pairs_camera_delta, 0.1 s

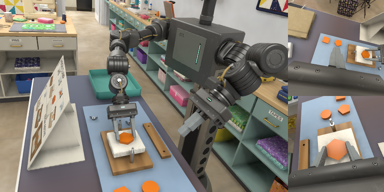R -70 151 852, 17 96 -22, -93 8 -35, 54. L 107 95 604, -73 68 8, -36 -47 80, 0. Base. Camera 628, 10 -87 -47

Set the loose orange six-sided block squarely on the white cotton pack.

R: position x=+0 y=+1 z=+0 rotation rx=+0.1 ry=+0.1 rz=+0.0 grip=+22 | L: position x=+0 y=+0 z=+0 | base forward=+0 left=+0 turn_left=+0.0
